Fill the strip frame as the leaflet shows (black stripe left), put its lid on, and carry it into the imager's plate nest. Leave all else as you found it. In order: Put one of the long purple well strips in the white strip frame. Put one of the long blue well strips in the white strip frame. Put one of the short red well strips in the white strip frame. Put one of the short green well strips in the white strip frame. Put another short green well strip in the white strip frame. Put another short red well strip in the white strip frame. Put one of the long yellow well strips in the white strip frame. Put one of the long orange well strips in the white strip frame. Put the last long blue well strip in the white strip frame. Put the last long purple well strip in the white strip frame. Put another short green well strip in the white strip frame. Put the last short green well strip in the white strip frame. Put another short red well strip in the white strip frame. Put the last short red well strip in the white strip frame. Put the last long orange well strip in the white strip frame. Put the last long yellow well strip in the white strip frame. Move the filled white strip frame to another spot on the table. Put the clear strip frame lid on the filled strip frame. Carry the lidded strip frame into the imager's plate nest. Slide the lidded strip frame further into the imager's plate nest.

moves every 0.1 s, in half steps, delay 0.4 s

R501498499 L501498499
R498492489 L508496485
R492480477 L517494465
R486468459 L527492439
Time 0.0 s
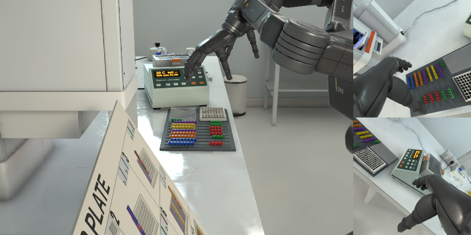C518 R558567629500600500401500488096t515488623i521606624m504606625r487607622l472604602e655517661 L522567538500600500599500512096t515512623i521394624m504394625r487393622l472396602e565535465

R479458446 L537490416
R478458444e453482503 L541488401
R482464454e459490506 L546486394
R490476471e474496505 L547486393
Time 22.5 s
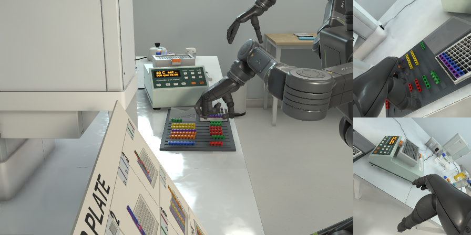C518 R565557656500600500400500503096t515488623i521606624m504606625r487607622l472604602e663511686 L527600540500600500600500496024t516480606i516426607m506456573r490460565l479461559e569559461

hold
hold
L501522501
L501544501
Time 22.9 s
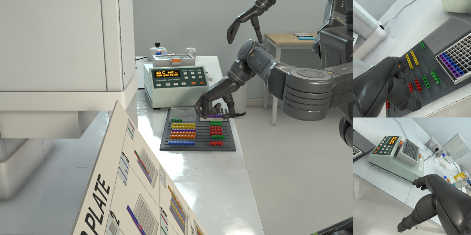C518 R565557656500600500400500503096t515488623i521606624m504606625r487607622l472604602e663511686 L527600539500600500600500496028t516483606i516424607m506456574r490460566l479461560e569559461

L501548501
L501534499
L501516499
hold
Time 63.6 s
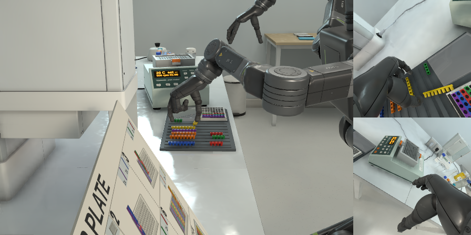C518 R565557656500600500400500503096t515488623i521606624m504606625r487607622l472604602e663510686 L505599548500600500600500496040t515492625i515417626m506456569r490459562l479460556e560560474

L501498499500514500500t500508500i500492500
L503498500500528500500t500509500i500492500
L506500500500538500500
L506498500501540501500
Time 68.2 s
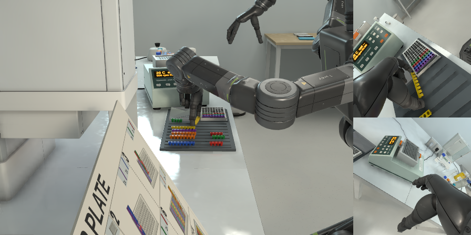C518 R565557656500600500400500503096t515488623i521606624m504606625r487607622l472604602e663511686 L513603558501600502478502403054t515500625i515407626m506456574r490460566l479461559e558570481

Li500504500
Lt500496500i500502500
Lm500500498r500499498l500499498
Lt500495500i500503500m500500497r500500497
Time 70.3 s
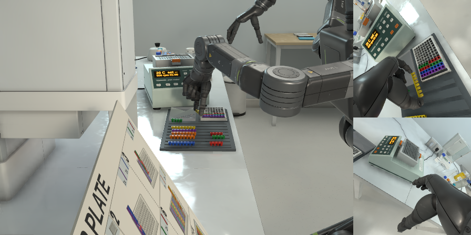C518 R565557656500600500400500503096t515488623i521606624m504606625r487607622l472604602e663510686 L516597560486598486520489403047t515496624i515413625m506456570r490460562l478460556e559561475

L515498513488464517500
L515498513490464515500
L514498515490464515500
L514500515488464514500
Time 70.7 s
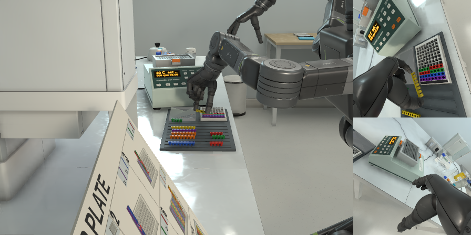C518 R565557656500600500400500503096t515488623i521606624m504606625r487607622l472604602e663510686 L518597563482595474544484411047t515496624i515413625m506456570r490460562l478460556e558557478

L512500513488464514500
L514500512488464514500
L512498513488466517500
L512498513487466515500
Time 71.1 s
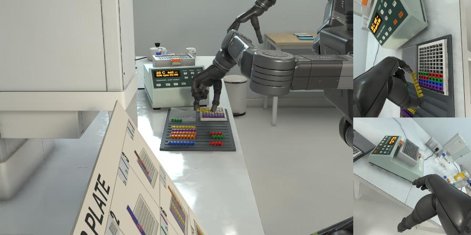C518 R565557656500600500400500503096t515488623i521606624m504606625r487607622l472604602e663510686 L521597565480590462565484426047t515496624i515413625m506456570r490460562l478460556e555553485

L512498513487464515500e491486572
L515500513488464514500e495478573
L514500515488464514500e499470575
L512500513488466514500e505464575
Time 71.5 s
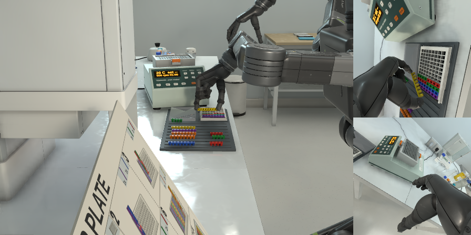C518 R565557656500600500400500503096t515488623i521606624m504606625r487607622l472604602e662510685 L523597567482585451582486445047t515496624i515413625m506456570r490460562l478460556e552550496

L512500513487464515500e507472578
L511502512487464515500e508490572
L510506510490468512500e506504565
L505510506491474511500e506508550
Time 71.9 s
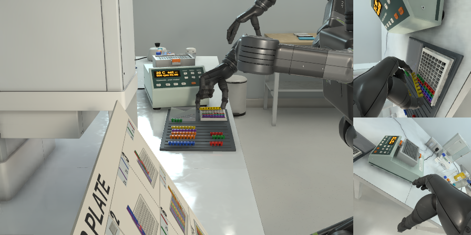C518 R565557656500600500400500503096t515488623i521606624m504606625r487607622l472604602e662511685 L526597570487579440594490467047t515496624i515413625m506456570r490460562l478460556e551546510

L504508502494482508500e506500536
L503506500e504500519
L501504499e503498509
hold
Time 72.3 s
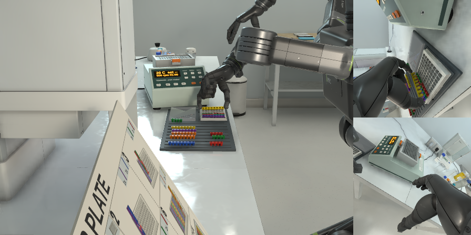C518 R565557657500600500400500503096t515488623i521606624m504606625r487607622l472604602e662510685 L528598572495573432599498490047t515496624i515413625m506456570r490460562l478460556e552543524

hold
hold
hold
L503502500
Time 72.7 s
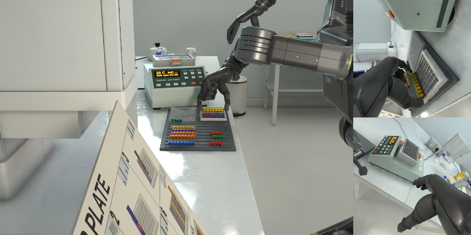C518 R565557656500600500400500503096t515488623i521606624m504606625r487607622l472604602e662510685 L528599572497572431600500496047t515496624i515413625m506456570r490460562l478460556e553544528

L501506501501502501500
L501508501
L501506499
L501504499
L501502499
L501500501
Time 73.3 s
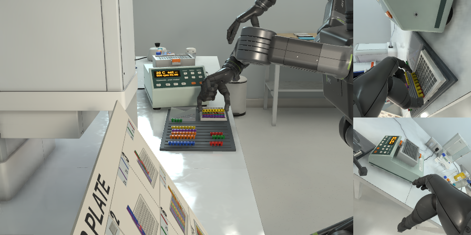C518 R565557656500600500400500503096t515488623i521606624m504606625r487607622l472604602e662510685 L528600573496572431600500495047t515496624i515413625m506456570r490460562l478460556e553544528

L501500504
L501500504
L503500506
hold
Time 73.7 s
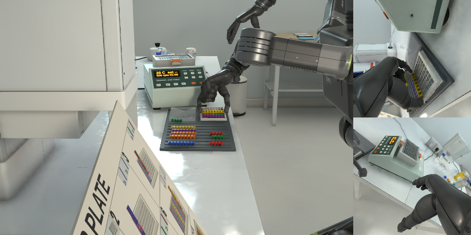C518 R565557656500600500400500503096t515488623i521606624m504606625r487607622l472604602e662510685 L528601573496572431600501495047t515496624i515413625m506456570r490460562l478460556e553545529

L501498501
hold
hold
L500498497
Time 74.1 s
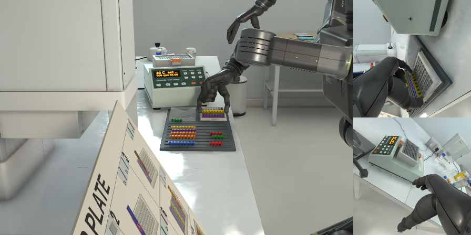C518 R565557656500600500400500503096t515488623i521606624m504606625r487607622l472604602e662510685 L528602574496572431600501495047t514496624i515412625m506456570r490460562l478460556e553545530

L502496496500500503500
L500496494
L500498494
hold
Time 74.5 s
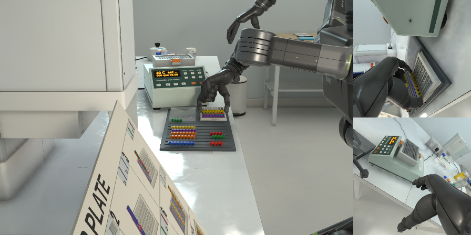C518 R565557656500600500400500503096t515488623i521606624m504606625r487607622l472604602e662510685 L528602575496572431600501495046t514496624i515412625m506456570r490460562l478460556e553545530

L502502496
hold
L501502499
hold
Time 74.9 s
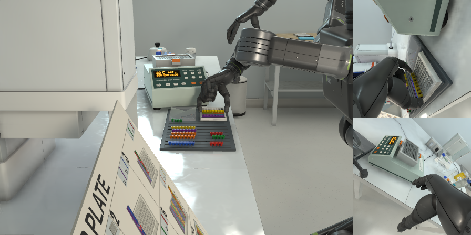C518 R565557656500600500400500503096t515488623i521606624m504606625r487607622l472604602e662510685 L528601574495572431600502495046t514496624i515412625m506456570r490460562l478460556e553545530

hold
hold
hold
L500500500500500497500
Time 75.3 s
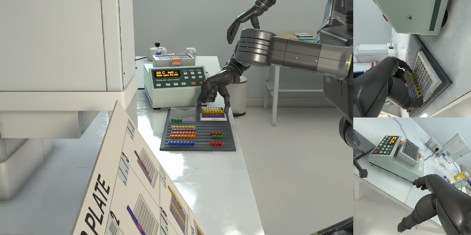C518 R565557656500600500400500503096t515488623i521606624m504606625r487607622l472604602e662510685 L528602574495572431600502495046t514496624i515412625m506456570r490460562l478460556e553545530

L501500501
L501500504
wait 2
Lt501496500i500504500r500499499
hold
Lt501495500i500504500
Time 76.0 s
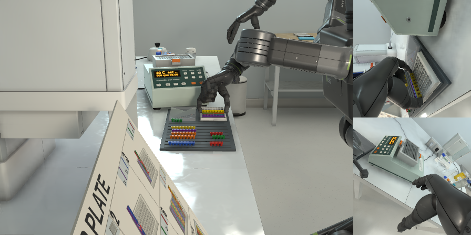C518 R565557656500600500400500503096t515488623i521606624m504606625r487607622l472604602e662510685 L528602574496572431600501495046t514496624i515412625m506456570r490460562l478460556e553546530

Li501504500
hold
L500498497
hold
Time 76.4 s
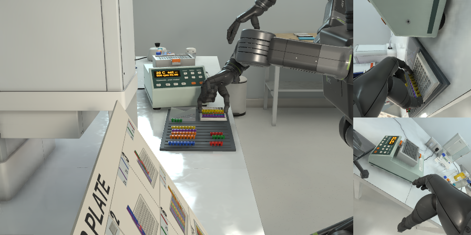C518 R565557656500600500400500503096t515488623i521606624m504606625r487607622l472604602e662510685 L528602575496572431600501495043t514494624i515415625m506456570r490459562l478460556e553546530

hold
Lt501496500i500504500
Li500505500
Li500504500
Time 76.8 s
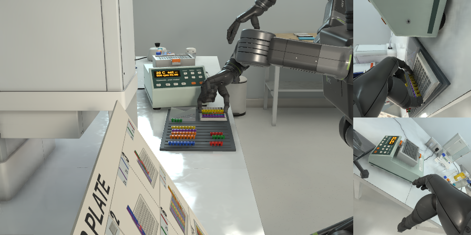C518 R565557656500600500400500503096t515488623i521606624m504606625r487607622l472604602e662510685 L528602575496572431600501495043t514493624i515415625m506456570r490459561l478460556e553546530

L503498497500502500500t501498500i500503500m500500501r500501501l501500501e499506499
L506498495500508500500t500499500e496510490
L507498493500510500500i500502500m500500502r500501502e496508490
L509498495l500500501
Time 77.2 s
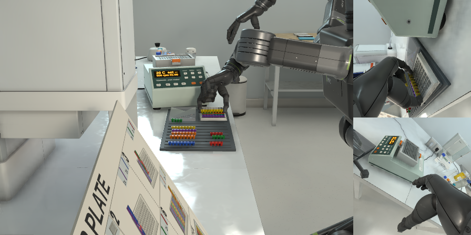C518 R565557657500600500400500503096t515488623i521606624m504606625r487607622l472604602e662510685 L528602575496572431600501495040t515491624i515416625m506456570r490459561l478460556e553546530

L507498496501502501500m500500502l500500501
L506500497500500503500r499500501l500500501
Li500504500
L503500497500500503500i500505500
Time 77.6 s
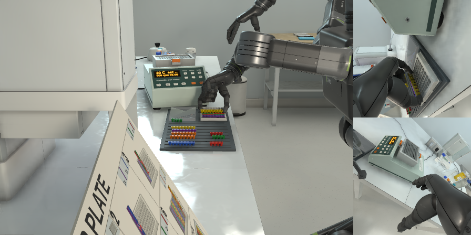C518 R565557656500600500400500503096t515488623i521606624m504606625r487607622l472604602e662510685 L528602574493572431600501491040t515490624i515415625m506456571r491460563l479460557e553547529

Lm500500499
Lr500500499
hold
hold
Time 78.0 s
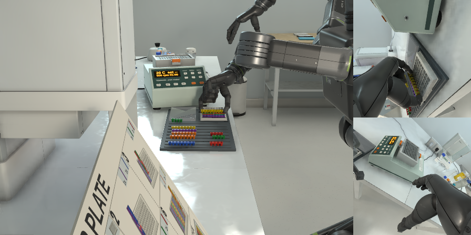C518 R565557657500600500400500503096t515488623i521606624m504606625r487607622l472604602e662510685 L529602574491572431599502490040t514490624i515414625m506456572r490460564l479460558e553547528

L503498500
Lt501502501i500501501r500500501
L503490503t501508501i500495501m500500502r500500502l500500501
L503484503t501511500i500491500m500500503e504486510
Lt501510500r500500502l500500501
L499492499503498500500
